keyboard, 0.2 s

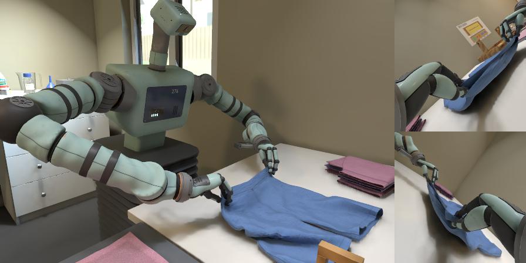R 70 313 577, 54 79 31, 80 -59 11, 0, tips 13 34 105, 19 44 106, 2 40 105. L 237 310 759, 3 76 -65, -24 64 73, 0, tips 15 -36 104, 18 -43 106, 4 -35 104. Base. Camera 366, 0 23 97, 100 -1 0

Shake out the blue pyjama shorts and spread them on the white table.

R> a13 f9 w13 k1 q2 L> a13 f9 w12 i1 e2 l2
